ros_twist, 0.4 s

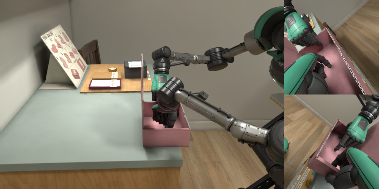R 488 -114 886, 1 0 -100, 2 100 0, 0, tips 16 37 124, 16 58 123, 6 46 60, -10 43 56, -22 41 50. L 492 35 866, 2 -1 -100, 0 100 -1, 51, tips 15 -1 124, 15 -90 125, 6 -44 73, -9 -41 64, -21 -39 58. Base. Camera 609 906 1347, -3 -93 -36, -100 3 1

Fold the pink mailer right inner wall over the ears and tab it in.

right_twist: {linear: {x: 0.002, y: 0.001, z: -0.007}, angular: {x: 0.00, y: 0.00, z: 0.00}}
right_gripper: {position: 0.000}
right_thumb: {thumb_x: -0.002, thumb_y: -0.010, thumb_z: 0.004}
right_index: {index_x: 0.000, index_y: 0.007, index_z: 0.000}
right_middle: {middle_x: 0.000, middle_y: -0.002, middle_z: 0.004}
right_ring: {ring_x: 0.000, ring_y: 0.000, ring_z: 0.000}
right_little: {little_x: -0.001, little_y: 0.000, little_z: 0.003}
left_twist: {linear: {x: 0.000, y: 0.000, z: 0.000}, angular: {x: 0.00, y: 0.00, z: 0.00}}
left_gripper: {position: 0.048}
left_thumb: {thumb_x: 0.000, thumb_y: 0.000, thumb_z: 0.000}
left_index: {index_x: 0.000, index_y: 0.000, index_z: 0.000}
left_middle: {middle_x: 0.000, middle_y: 0.000, middle_z: 0.000}
left_ring: {ring_x: 0.000, ring_y: 0.000, ring_z: 0.000}
left_little: {little_x: 0.000, little_y: 0.000, little_z: 0.000}
cmd_vel: {linear: {x: 0.000, y: 0.000}, angular: {z: 0.000}}
